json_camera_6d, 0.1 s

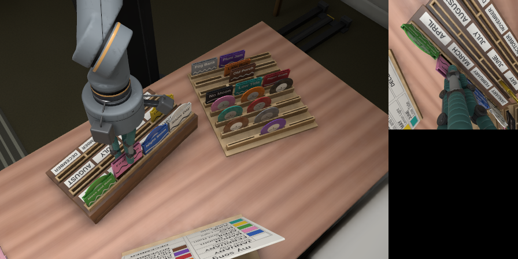R -147 53 722, -6 58 81, -75 -56 35, 14. Base. Camera 764, 0 -54 -84
{"arm": {"position": [-0.147, 0.053, 0.722], "rotation": [-0.660, 0.587, -0.469, -0.749, -0.560, 0.353], "gripper": 0.014}, "base": [0.000, 0.000, 0.000]}

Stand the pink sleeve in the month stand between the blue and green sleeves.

{"arm": {"position": [-0.146, 0.053, 0.725], "rotation": [-0.658, 0.587, -0.472, -0.751, -0.557, 0.355], "gripper": 0.010}, "base": [0.000, 0.000, 0.000]}
